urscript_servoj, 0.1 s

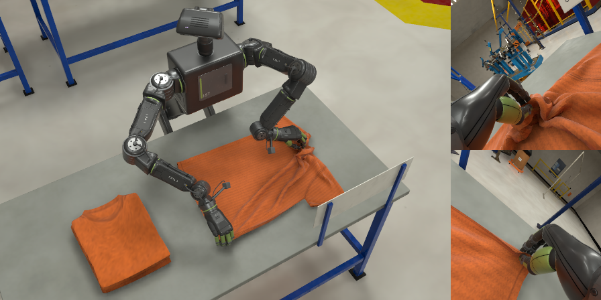R joints 81 48 -96 82 47 -37 53, 651 -269 32, 21 2 -98, 97 9 21, 0, tips 16 44 122, 20 57 126, 4 56 125, -12 51 122, -28 53 109. L joints 110 9 -138 112 -101 104 -13, 433 221 60, 15 43 -89, -30 -84 -45, 0, tips 16 -44 122, 21 -60 125, 4 -59 125, -13 -55 122, -28 -57 109. Torso joints 354. Base. Camera 1496 -744 1721, -56 31 -77, 50 86 -1
servoj([1.4088, 0.8428, -1.6772, 1.4372, 0.8200, -0.6512, 0.9178]) # right
rq_move(255) # right
set_thumb([0.016, 0.044, 0.122]) # right
set_index([0.020, 0.057, 0.126]) # right
set_middle([0.004, 0.056, 0.125]) # right
set_ring([-0.012, 0.051, 0.122]) # right
set_little([-0.028, 0.053, 0.109]) # right
servoj([1.9141, 0.1563, -2.4080, 1.9473, -1.7626, 1.8200, -0.2183]) # left
rq_move(254) # left
set_thumb([0.016, -0.044, 0.122]) # left
set_index([0.021, -0.060, 0.125]) # left
set_middle([0.004, -0.059, 0.125]) # left
set_ring([-0.013, -0.055, 0.122]) # left
set_little([-0.028, -0.057, 0.109]) # left
set_torso([0.354])
set_base([0.000, 0.000, 0.0000])

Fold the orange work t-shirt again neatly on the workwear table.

set_thumb([0.018, 0.059, 0.115]) # right
set_index([0.020, 0.044, 0.121]) # right
set_middle([0.004, 0.051, 0.123]) # right
set_ring([-0.012, 0.052, 0.122]) # right
set_little([-0.028, 0.054, 0.109]) # right
servoj([1.8751, 0.1121, -2.3775, 1.9075, -1.7542, 1.8105, -0.2156]) # left
rq_move(255) # left
set_thumb([0.016, -0.054, 0.118]) # left
set_index([0.021, -0.052, 0.123]) # left
set_middle([0.004, -0.056, 0.123]) # left
set_ring([-0.013, -0.055, 0.121]) # left
